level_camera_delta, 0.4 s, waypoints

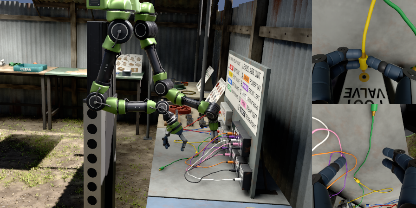R 132 657 1696, 7 99 14, -89 0 45, 70, tips 0 -44 144, 12 43 145, -12 43 145. L 398 712 1948, 14 99 -3, 15 1 99, 7, tips 0 12 127, 12 -12 129, -12 -13 130. Base. Camera 766, 1 24 97, 100 -5 0

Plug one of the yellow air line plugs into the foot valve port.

R499500501500500500499t500501500i500500500m500500500 L502501500500500500493t500484488i500513493m500515492 B500500500
